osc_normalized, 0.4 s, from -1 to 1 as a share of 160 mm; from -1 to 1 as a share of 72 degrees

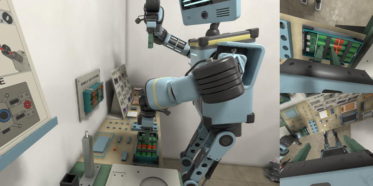R 364 21 446, 0 0 -100, 0 -100 0, 110. L 337 335 42, -1 0 -100, -5 100 0, 22. Base. Camera 299 942 458, 12 -94 -31, -99 -14 3

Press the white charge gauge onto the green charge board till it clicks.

[0.000, 0.000, 0.000, 0.000, 0.000, 0.000, -1.00, 0.020, -0.041, 0.051, 0.000, 0.000, 0.000, 0.38, 0.000, 0.000, 0.000]
